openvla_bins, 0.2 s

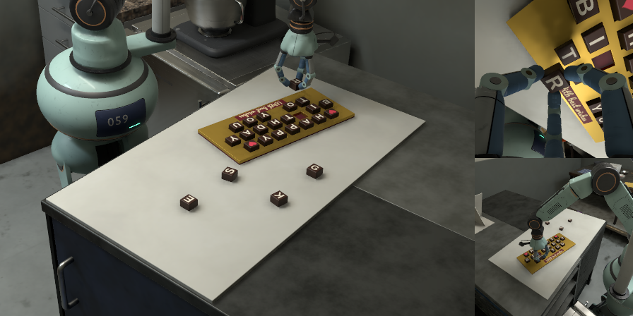R 155 -203 2008, -3 81 59, -39 53 -75, 29, tips 0 -22 147, 19 11 146, -20 13 147. Base. Camera 1962, 3 -83 -56

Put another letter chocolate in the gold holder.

132 154 102 129 130 129 25 128 128 128 128 128 128 129 127 128 128 128 128
